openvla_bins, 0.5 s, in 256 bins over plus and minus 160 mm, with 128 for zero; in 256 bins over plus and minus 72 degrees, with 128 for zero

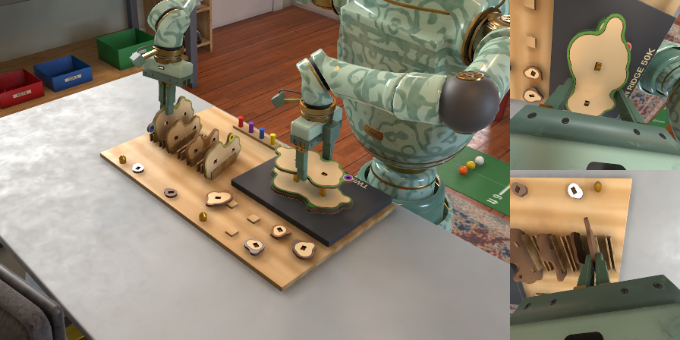R -210 -146 1361, -9 88 46, -85 -31 42, 5. L 124 -11 1191, 2 81 59, 67 -45 59, 75. Base. Camera 755, 3 -83 -56

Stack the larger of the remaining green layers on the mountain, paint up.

129 85 98 128 128 128 0 128 131 131 128 126 128 153 128 128 128
